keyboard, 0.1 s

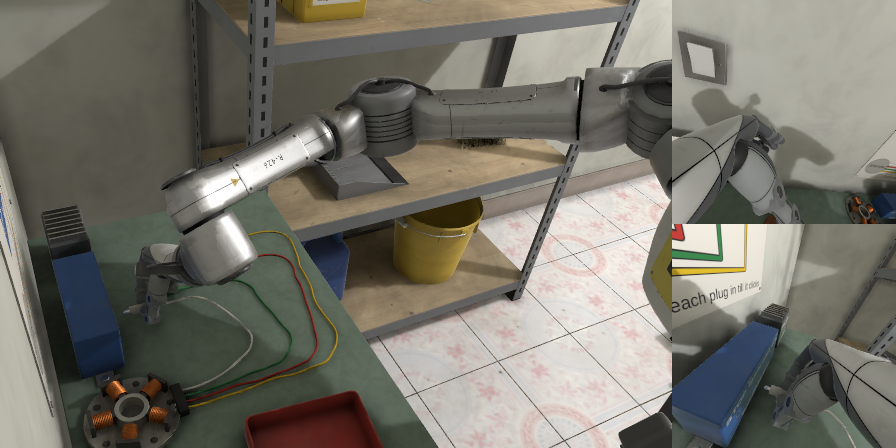R -216 730 665, -32 93 -15, -42 0 91, 0, tips 18 40 122, 19 61 123, 7 49 67, -11 47 60. L 61 427 169, -47 67 58, 76 -3 65, 104, tips 9 10 133, 25 -112 135, 6 -113 135, -11 -113 131. Camera 768, 6 63 78, 100 -10 0

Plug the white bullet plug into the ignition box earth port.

R> a3 s2
